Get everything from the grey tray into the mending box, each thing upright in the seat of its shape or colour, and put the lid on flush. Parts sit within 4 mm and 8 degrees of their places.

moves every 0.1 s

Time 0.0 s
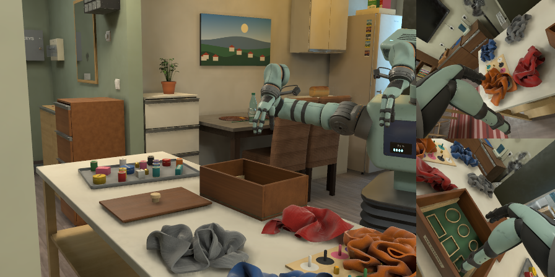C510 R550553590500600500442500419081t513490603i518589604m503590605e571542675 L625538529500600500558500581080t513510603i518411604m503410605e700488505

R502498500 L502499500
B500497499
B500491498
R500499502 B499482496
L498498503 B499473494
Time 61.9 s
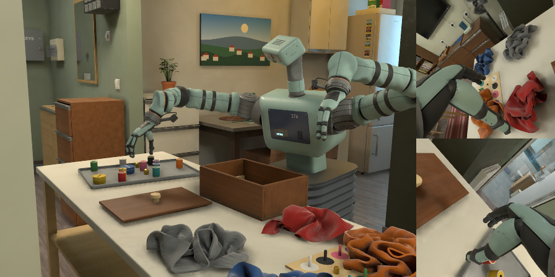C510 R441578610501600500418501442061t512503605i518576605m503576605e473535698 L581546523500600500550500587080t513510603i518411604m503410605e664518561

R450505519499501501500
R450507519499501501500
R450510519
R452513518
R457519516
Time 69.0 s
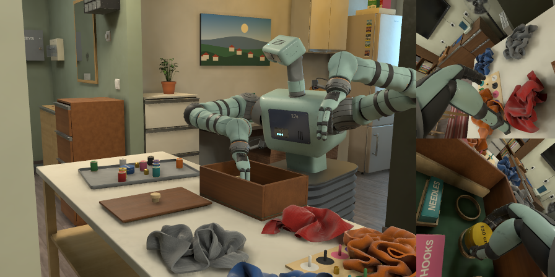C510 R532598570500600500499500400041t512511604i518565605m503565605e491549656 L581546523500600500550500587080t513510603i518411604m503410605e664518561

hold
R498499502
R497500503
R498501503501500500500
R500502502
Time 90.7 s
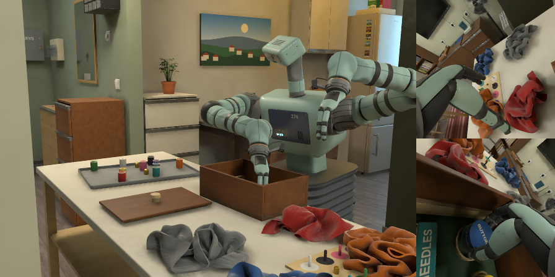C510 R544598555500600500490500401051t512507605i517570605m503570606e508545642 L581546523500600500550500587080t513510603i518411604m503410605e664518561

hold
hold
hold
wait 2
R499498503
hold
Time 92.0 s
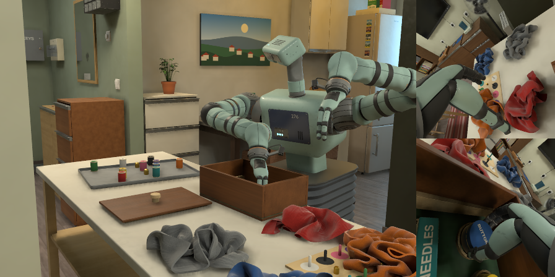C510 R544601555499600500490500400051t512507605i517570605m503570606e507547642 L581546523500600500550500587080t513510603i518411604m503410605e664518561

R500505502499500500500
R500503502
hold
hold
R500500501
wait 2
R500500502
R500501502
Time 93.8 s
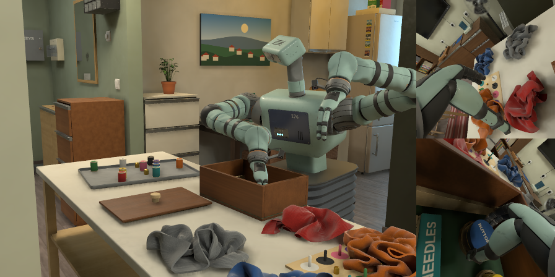C510 R544603555499600500490500400057t512504605i518573605m503573605e507548642 L581546523500600500550500587080t513510603i518411604m503410605e664518561

hold
Rt500497500
hold
hold
Rt501501500
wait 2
R500488502 L501499500500497500500
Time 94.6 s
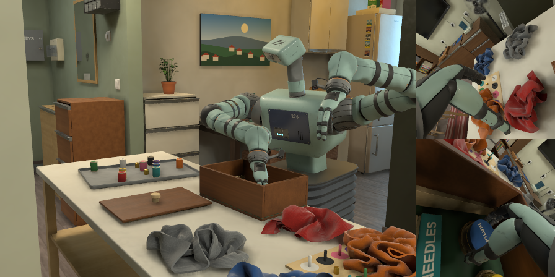C510 R544602555499600500490500400067t513500605i518579605m503579605e507548642 L581546522500600500549500587080t513510603i518411604m503410605e664518561

R500476502 L502501498500493501500
R499467502 L503503496500490501500
R498462503 L504504494500487501500t500498501i500502501m500503500
R497457505500501500500 L504505493501484502500t500492501i500508501m500508500
R495454507500502500500 L505506492501483502500t500489501i500511501m500512500
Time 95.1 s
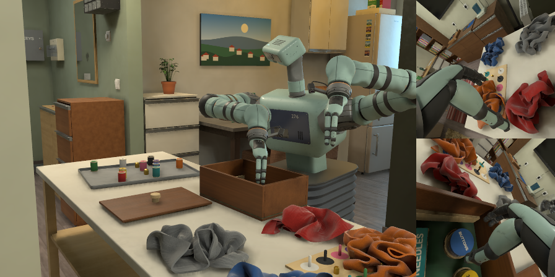C510 R543583556499600499489499401067t513500605i518579605m503579605e506539643 L583549519497600501527500596076t513505604i518417606m503416605e662518560

R493453509500502500500e497472506 L505507492500483501500t500488500i500512500m500512500
R490454512501503500500 L506507492500483501500t500489500i500511500m500512500
R487456515501504500500 L506507491500483502500t500488500i500511500m500512500
R484459518500504500500 L506508490500483502500t500486500i500512500m500512500
R479463523500505500500 L506509489500484502500t500487500i500511500m500512500
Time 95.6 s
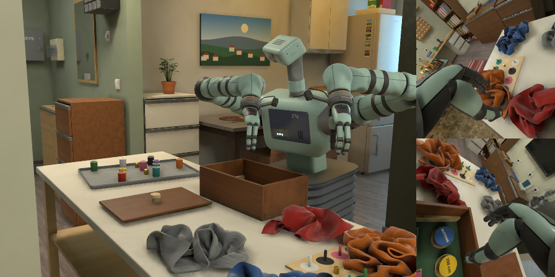C510 R536559564499600499482499402067t513500605i518579605m503579605e501524650 L586554512493600501494499600039t513487605i518435606m504435605e660518559

R474469527500507500500 L507510489500484501500t500493500i500505500m500507500
R471478530500508500500 L507510488500483501500t500492499i500507499m500503499
R469486533501508500500 L507511487499483502500t500501500i500503500m500502500
R467492534501509500500 L508512486499483502500t500499500i500502500m500501500
R467496535501509500500 L510514485499483501500t501485496i500510498m500506499
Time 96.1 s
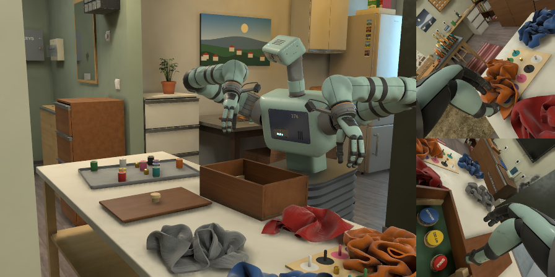C510 R519551581499600499467499405067t513500605i518579605m503579605e490516666 L590562504490600498463498593026t513480604i518442605m504441605e656520557

R467499535501509500500 L511517482499483502500t500499500i500501500m500502500
R466500535501509500500 L512519479499484502500t500492498i500506498m500503499e488504494
R466500535501509500500 L514524475499484501500t499506502i500496501m500499501e486506493
R466499535501509500500 L515529471498485501500e485509492
R466499535501510500500 L517533468498488501500t500505501
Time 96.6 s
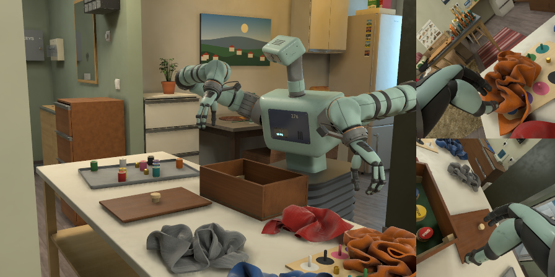C510 R501550599499600499452499412067t513500605i518579605m503579605e481515686 L597576489489599494437497577021t512477604i518444605m504443605e650523553

R466500535501509500500 L518535468499491501500
R467500535501509499500 L516536471499495501500
R466499535501509499500 L513535475
R466499535501509500500 L509528484
R467500535501509501500 L505520492499500500500
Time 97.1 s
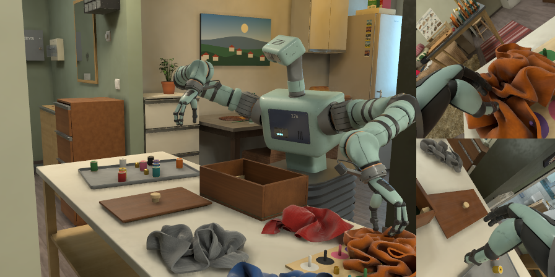C510 R483551618500600500438500422067t513500605i518579605m503579605e477516707 L604595475488599493432497573023t513479604i518443605m504443605e644532550

R468500534500509500500 L502509498
R470499532500509500500 L500501501
R477499526501507500500
R484498517501504500500
R492498508
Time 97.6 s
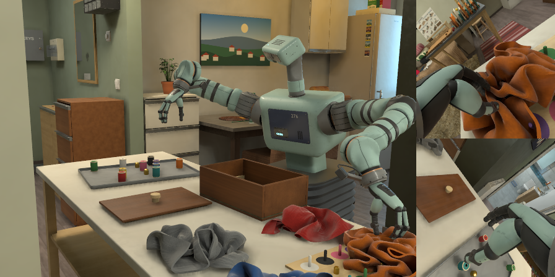C510 R470551631500600500429500430067t513500605i518579605m503579605e478518722 L604596475488599493431497573023t513479604i518443605m504443605e643533549

R498499503500501501500
hold
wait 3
R501499501
hold
L500498502
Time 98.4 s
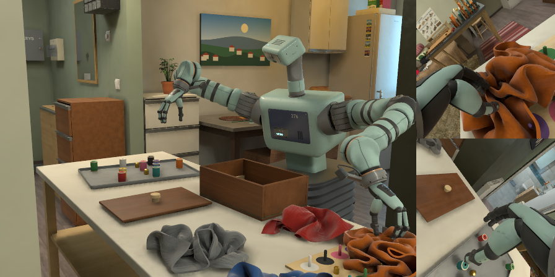C510 R470551632499600500428499430067t513500605i518579605m503579605e478518722 L604597475488599493432497573023t513479604i518443605m504443605e643533549

R501498501
hold
R501499501
L499500500
L497503500
L495507499
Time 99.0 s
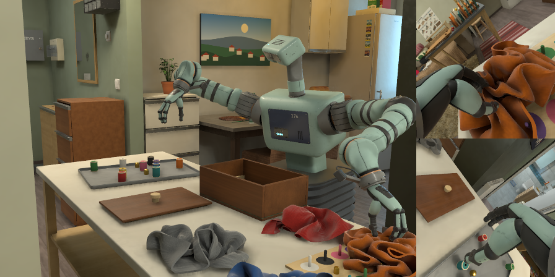C510 R470551631499600500428499430067t513500605i518579605m503579605e478518722 L603598475488599493432497573023t513479604i518443605m504443605e642533549

L495510499
L497512500
L499512500499500500500
L500510501
L500507502
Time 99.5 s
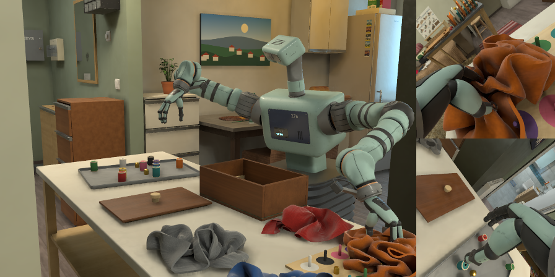C510 R470551631499600500428500430067t513500605i518579605m503579605e478518722 L602605474488599492432498573023t513479604i518443605m504443605e639537548

L500503501
L501500501
hold
hold
Lt500495500i500505500m500506500
hold
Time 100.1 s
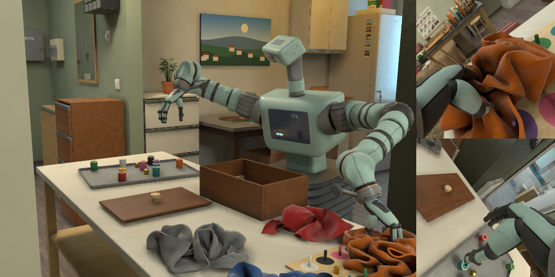C510 R470551631499600500428499430067t513500605i518579605m503579605e478518722 L602606474488599492432498573021t513478604i518444605m504444606e639538548

Li500505500m500506500
Lt500496500i500506500m500506500
Lt500496500i500505500m500506500
Lt500496500i500506499m500506499
Lt500496500i500506499m500506499
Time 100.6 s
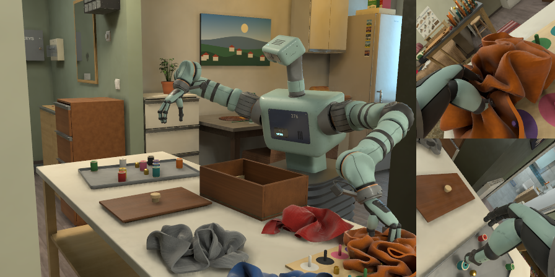C510 R470551631499600500428500430067t513500605i518579605m503579605e478518722 L602606474488599492432498573006t513472605i518452606m504453606e639538548

Lt500498499i500503499m500501499
Lt500493498i499505498m500501499
Lt501489496i499507497m500502498
hold
Lt501494498i500504498m500501499
hold
Li500505498
Lt500494498
L502498502
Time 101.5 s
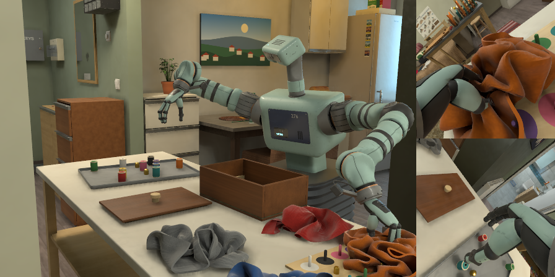C510 R470551631499600500428500430067t513500605i518579605m503579605e478518722 L602606474488599492432498573004t513471604i518453605m503454605e639538548

L505498504
L508498507
L512498510
L518498513
L523498516e520490506
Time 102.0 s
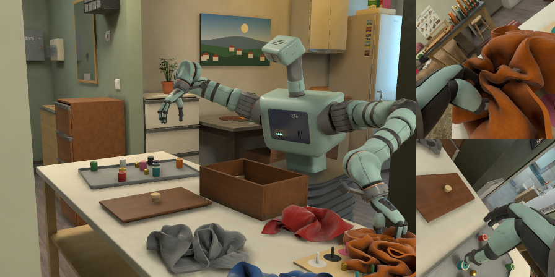C510 R470551631500600500428500430067t513500605i518579605m503579605e478518722 L608606479488599492432498573004t513470604i518453605m503454604e646536549

L526498518
L527498519t500492498i499506498
L527498519t501491497i499507498
L527498519m500502500
L524498517t501491497i499508497
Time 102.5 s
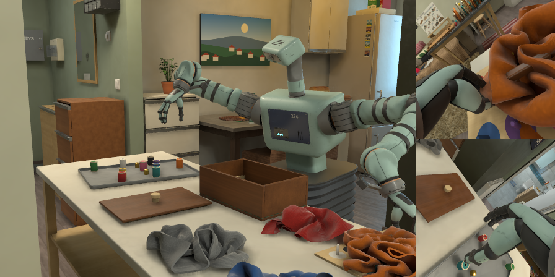C510 R470551631499600500428500430067t513500605i518579605m503579605e478518722 L623606488488599491432498573004t513470604i518453605m503454605e661531555

L518498514
L513498510t500492498i499507498
L510498507t500493498i499506498
L506498505t500496499i500503499m500501500
L503498503t500499500i500500499m500499500
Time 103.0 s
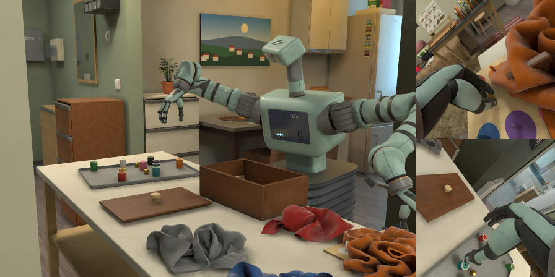C510 R470551631499600500428500430067t513500605i518579605m503579605e478518722 L629606492488599492432498573004t513471604i518452606m503455605e667529559

Lt500501500i500499500
Lt500501500i500499500m500498500
Lt500502500i500498500m500497500
Lt500503500i500497500m500497500
Lt500507500i500492500m500490500
Lt500506500
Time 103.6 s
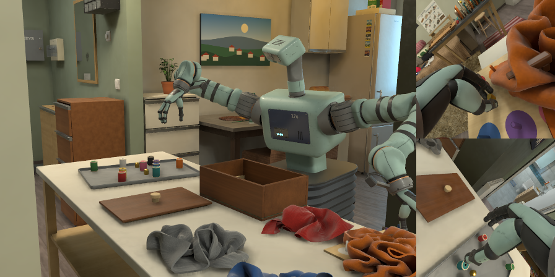C510 R470551631499600500428500430067t513500605i518579605m503579605e478518722 L629606492488599492432498573013t513475604i518448605m503449605e667529559

Lt500503500
Lt500501500
hold
hold
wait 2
L500491501
